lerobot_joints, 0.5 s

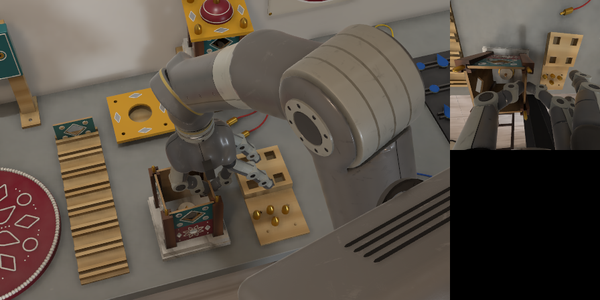R joints -30 14 -21 125 -15 51 100, 461 49 947, -3 -11 -99, -22 -97 11, 0, tips 0 -12 175, 30 95 176, 0 9 177, -30 99 175. Torso joints 739. Base. Camera -81 334 1931, 50 -29 -82, -49 -87 1
{"j1.pos": -30.3, "j2.pos": 14.2, "j3.pos": -21.1, "j4.pos": 125.5, "j5.pos": -14.7, "j6.pos": 51.0, "j7.pos": 99.8, "grip.pos": 0, "thumb_x.pos": 0.0, "thumb_y.pos": -11.8, "thumb_z.pos": 174.7, "index_x.pos": 30.3, "index_y.pos": 94.8, "index_z.pos": 176.5, "middle_x.pos": 0.0, "middle_y.pos": 8.8, "middle_z.pos": 176.9, "ring_x.pos": -30.3, "ring_y.pos": 99.1, "ring_z.pos": 175.0, "t1.pos": 739.3, "forward.pos": 0.0, "left.pos": 0.0, "turn_left.pos": 0.0}

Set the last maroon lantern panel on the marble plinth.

{"j1.pos": -29.2, "j2.pos": 18.9, "j3.pos": -20.2, "j4.pos": 127.1, "j5.pos": -10.6, "j6.pos": 43.3, "j7.pos": 100.8, "grip.pos": 0, "thumb_x.pos": 0.0, "thumb_y.pos": 7.4, "thumb_z.pos": 164.7, "index_x.pos": 30.3, "index_y.pos": 94.4, "index_z.pos": 176.6, "middle_x.pos": 0.0, "middle_y.pos": -21.1, "middle_z.pos": 160.0, "ring_x.pos": -30.3, "ring_y.pos": 98.9, "ring_z.pos": 175.1, "t1.pos": 739.3, "forward.pos": 0.0, "left.pos": 0.0, "turn_left.pos": 0.0}
